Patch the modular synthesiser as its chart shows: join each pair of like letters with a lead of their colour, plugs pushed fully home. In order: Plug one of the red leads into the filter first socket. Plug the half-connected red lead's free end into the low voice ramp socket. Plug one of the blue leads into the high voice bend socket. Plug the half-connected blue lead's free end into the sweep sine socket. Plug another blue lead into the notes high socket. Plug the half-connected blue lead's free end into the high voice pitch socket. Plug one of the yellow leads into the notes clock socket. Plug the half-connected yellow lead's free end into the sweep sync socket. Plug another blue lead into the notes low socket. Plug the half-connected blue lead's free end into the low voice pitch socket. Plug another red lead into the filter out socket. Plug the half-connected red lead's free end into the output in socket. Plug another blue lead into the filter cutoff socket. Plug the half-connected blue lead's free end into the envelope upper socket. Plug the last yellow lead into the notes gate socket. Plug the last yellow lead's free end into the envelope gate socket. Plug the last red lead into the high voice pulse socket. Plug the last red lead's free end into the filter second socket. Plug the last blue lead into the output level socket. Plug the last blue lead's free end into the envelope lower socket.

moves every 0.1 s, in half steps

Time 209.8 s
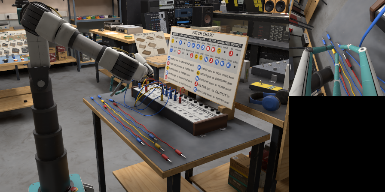C520 R451637651448573545554569452025t500481699i517509700m484510699e477567532

Re497506503
R498508501499500498500
hold
hold
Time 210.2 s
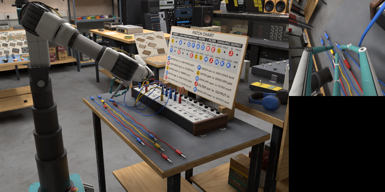C520 R451639651448573545555568452025t500481699i517509700m484510699e476567532

hold
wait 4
R490518508
R486536512500502500500
R484550513
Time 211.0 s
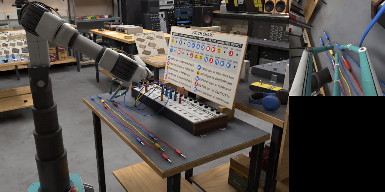C520 R450641651448573545555568451025t500481699i517509700m484510699e476569534

R489548511
R491534506
R495518504
hold
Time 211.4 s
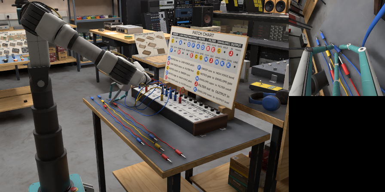C520 R449647653449573545554568451023t500481699i515507699m484507698e474572535

Rt500502500i498501501m501502501
Rt500504500i496501501m503501501
Ri496501501
Rt500504500i496500500m504501501
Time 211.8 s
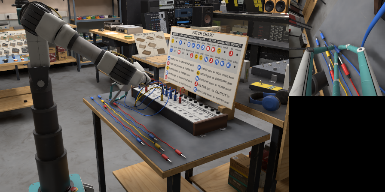C520 R449648653449573545554568451016t500484699i512504699m486505698e474572535

Rt500504500i496500500m504501501
Ri500503501m500503501
Rt500501500i497501500m503502500
Rt500504499i494499499m506500499
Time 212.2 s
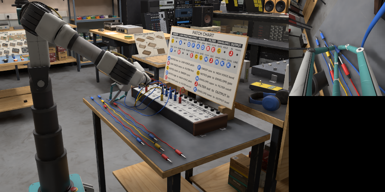C520 R449648653449573545554568451013t500487699i511504699m487504699e474572535

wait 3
R496500501t500506498i491498497m509498498
R496496501t500507498i490497497m509498497
R496490501m509498497
R497482499m509497497
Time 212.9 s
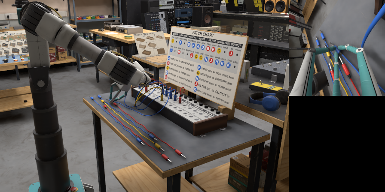C520 R448647653449573545554568451010t500490699i511504699m488505699e474572535

R504466494m510497497
R511448489499500498500
R520424485494500491500
R521406483487498484500m510496497
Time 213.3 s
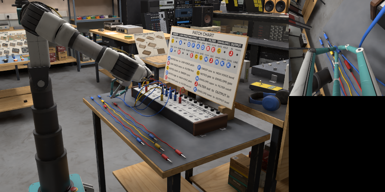C520 R451638651451575544556566450010t500491698i511504699m488505699e476568533

R524396484479498476500
R522396485473498470500
R523398488469500467500
R526400490469500465500
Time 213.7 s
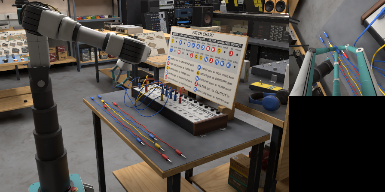C520 R456622648464588532566548442010t500491698i511504699m488505699e484551536

R529400492469500465500
R533400495468498463500e524382566
R535404501466498464500
R539408506466498464500
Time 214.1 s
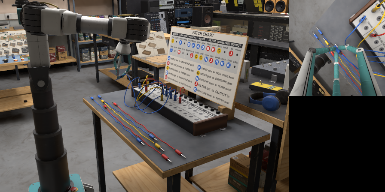C520 R463607646483597515573522436010t500491698i511504699m488505699e489532546

R548416513467500466500
R556426521469500465500
R566440529468498463500
R573452537468498463500
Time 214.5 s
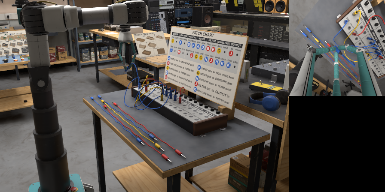C520 R473597647500600499576499434010t500491698i511504699m488505699e488517561

R579466541468498463500
R582478542468500463500
R584490542470500463500
R584498542470498463500
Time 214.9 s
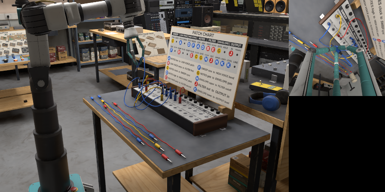C520 R490592654523595478572469438009t500491698i511504699m488505699e482509580

R583512540470498463500
R582524538470498463500
R574548535472498464500
R566570529475498469500
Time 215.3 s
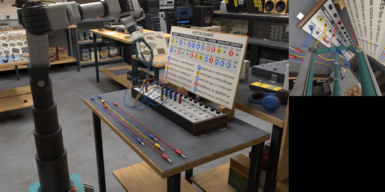C520 R504596658539585465565448445009t500491698i511504699m488505699e472511598

R546594522483498479500
R529606514
R513600506
R505582502500498496500m510497497
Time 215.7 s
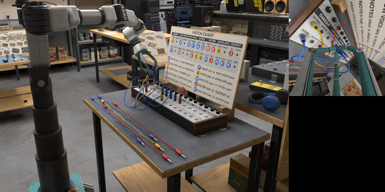C520 R511613661546578458560438450009t500491698i511504699m488504699e465523608

R500552500
hold
Rt500504499
hold
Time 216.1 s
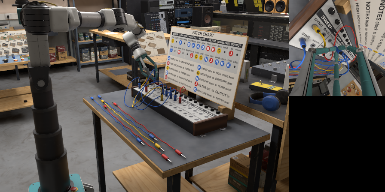C520 R511618661547578459560437450009t500491698i511504699m488505699e464528609

Ri490496497
Rm510496497
R497502499
R499514498
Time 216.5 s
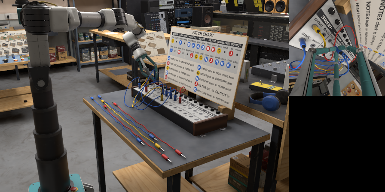C520 R511618661547578459560437450009t500491698i510504700m488504700e464528609

R501524497
R501524497
R499520498
R497516499
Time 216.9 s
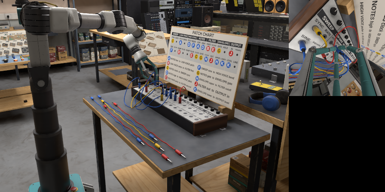C520 R512623661547578459560437450009t500492698i510504700m488504700e463530609

R498512501
hold
hold
hold
R497502499
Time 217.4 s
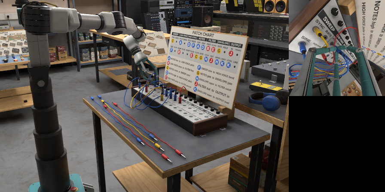C520 R512624661547578459560437450009t500492698i510504700m488504700e462532610

R497506499i489496497
R497506499t500499499i494498497m506499497
Rt500492501i502503499m499503499
Rt500487501i508506499m494506500
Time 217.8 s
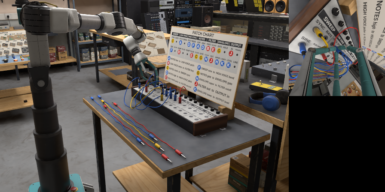C520 R512625661547578459560437450010t500491698i511504700m488505699e462532610

Rt500487502i508507500m493507501
Rt500490501i507505500
Rt500493501i502502500m498502500
hold
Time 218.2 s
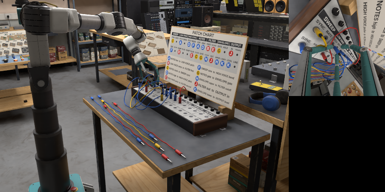C520 R512625661547578459560437450033t500477699i519512699m481512700e462532610

Rm500499500
R497498499503500503500t500498501
R499498498507500508500t500499501
R503496497512500514500
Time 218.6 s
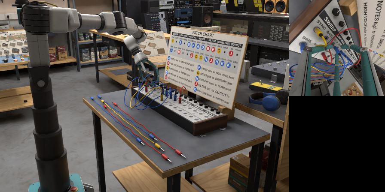C520 R512625661546579460561439449033t500476700i519512699m481511700e464532608

R504492494517500521500t500499500i500499500
R503488492524500527500t500500499
R505486491527500530500
R507482491529500534500t500501500
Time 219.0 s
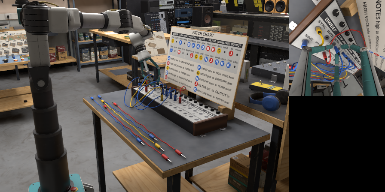C520 R512624660532591472570458442032t500477699i519511699m481511700e472529599

R505478491529500534500
R506474493529502534500
R505472491528502532500
R506474493527500530500t500501500
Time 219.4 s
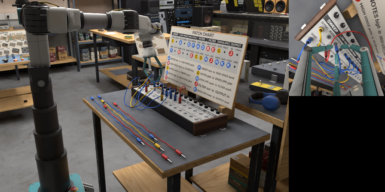C520 R512621660514598487575481437031t500478700i519511699m481510700e479528586

R506476493524500527500t500503500i498499501m503499500
R504480494520500522500t500503499i497499499m504498499
R502484495516500517500t500507498i491495498m510495497
Rt500501500i498499500m501500500
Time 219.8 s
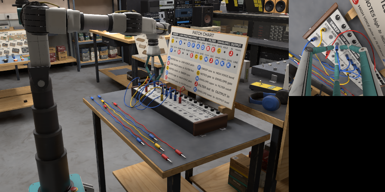C520 R513619659502600498576497436022t500482698i515509698m486508698e483530578

Rt500503499i496497499m504498499
Rt500497501i503502501m495503501
Rt500498501m496502501
Ri503502501
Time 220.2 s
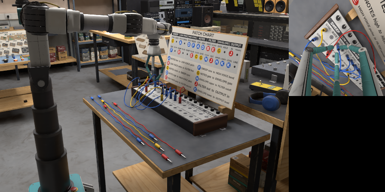C520 R513618660500600500576500436023t500481699i515509699m485508699e483530576

hold
R499498498t500504500i498499500m503499500
R504498494t500505500i497498500m504498500
R509498490t500505500i497498500m504498500
R507498491t500505500i497498500m504498500
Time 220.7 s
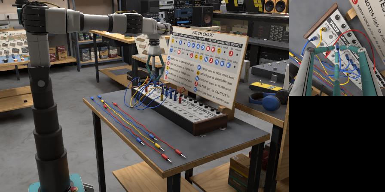C520 R513618659500600500576500436017t500486700i513508699m487507699e483530576

R501498497t500505500i497498500m504498500
R493498505t500505500i497498500m504498500
R489502511t500505500i497498500m504498500
R490512508t500505500i497498500m504498500
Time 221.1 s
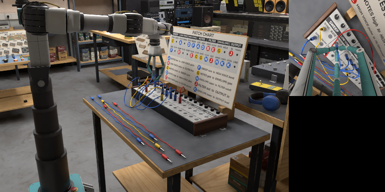C520 R514618659500600500576500436006t500492700i510505699m492504699e483530576

R493522505t500505500i497498500m504498500
R496532501t500501500i499500500m501500500
R498536501t500505498i493497498m507496497
R500542500t500507497i489495496m511495496
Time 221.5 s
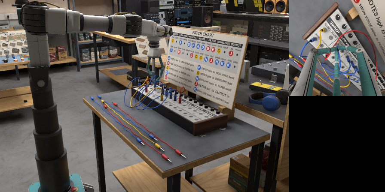C520 R513622659500600500576500436004t500495699i510505700m492503699e483532577

R500540500m511495496
hold
R501530497t500507498
hold
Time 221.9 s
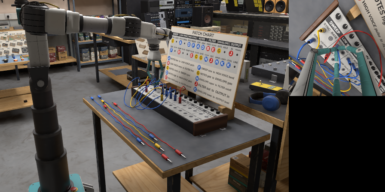C520 R513626660500600500576500436003t500495699i509504699m492503699e482535578

hold
R499508498i490496497m510496497
R499504498t500501499i495499498m505499498
R501498497t500491500i503503500m496504500
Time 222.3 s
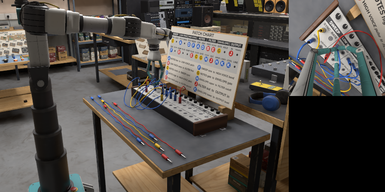C520 R513626660500600500576500436003t500495699i509504699m492503699e482535578

R499490498t500486500i507505500m492507500
R499472498t500486501i507506501m491508501
R496448500t500493501m492506501
R493420499t500499501m495504501
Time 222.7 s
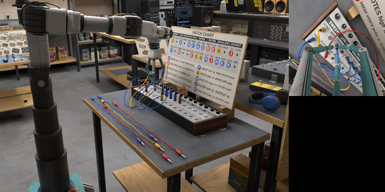C520 R513622659500600500576500436026t500480700i516509699m484510699e483533577

R485398495501500502500t500501500
R471386486504502505500
R448386473510506509500m501499500
R422406456517510515500m502498500
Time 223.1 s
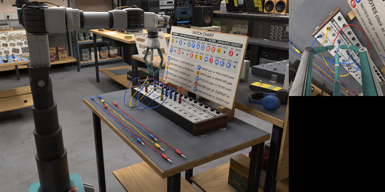C520 R509605658498600503576503435028t500481700i517510699m481512700e486524570

R401430443521514520500
R386456436525516524500m502499500
R378474433528516526500e510522360
R373494432528516526500
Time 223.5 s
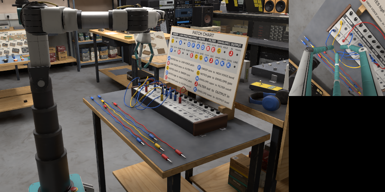C520 R494596650490598515570518431026t500481700i517510699m483510700e489524548

R372508433528516526500
R374526434528516526500
R380544438528516527500
R395568448528516527500
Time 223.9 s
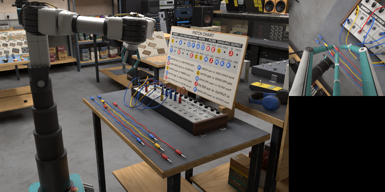C520 R471599638478591534558540429025t500481700i517510699m484510700e487532525

R412594458528516526500
R437616472528516526500
R458630482527514524500e443598424
R477636490523514521500e445594444
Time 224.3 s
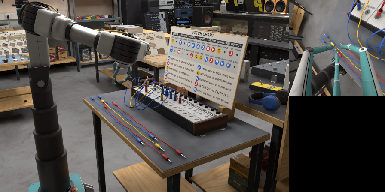C520 R459613634470582548546557432025t500481700i517510699m484510700e479547509

R487634494519512516500e450586462
R492616497513508510500e459572480
R496592500e471554492
R498556501e484530498
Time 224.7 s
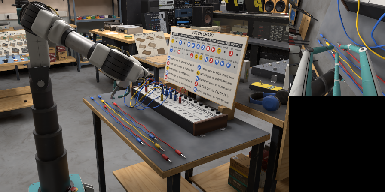C520 R457636633466573559536568436025t500481700i517510699m484510700e472560506

hold
hold
hold
hold
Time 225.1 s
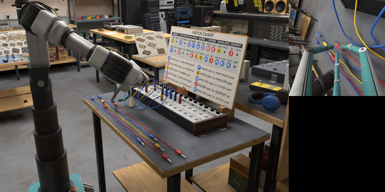C520 R457639633466573559536568436025t500481700i517510699m484510700e472562506

R496498501
R493508505
R490526513500502500500
R488542518
R490550517
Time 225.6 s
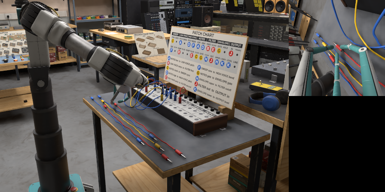C520 R456643635466573559536568436025t500481700i517510699m484510700e471564508

R492542512
R496526506
hold
hold
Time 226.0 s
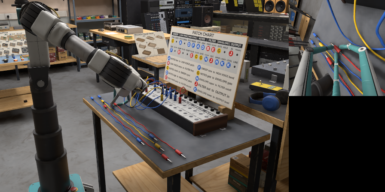C520 R456648636466573560535568436022t500481700i516506698m484506699e470567509

Rt500505500i497501501m505501501
hold
R494504502t500505500m505501501
Rt500501500i497501501m505501500
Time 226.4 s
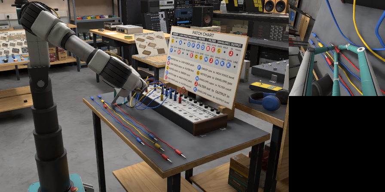C520 R456648636467573560535568436015t500485700i513504698m488504699e470567510

Ri497501501m501503500
Rt500504498i496501499m505500498
Rt500506498i496501499m506500498
hold
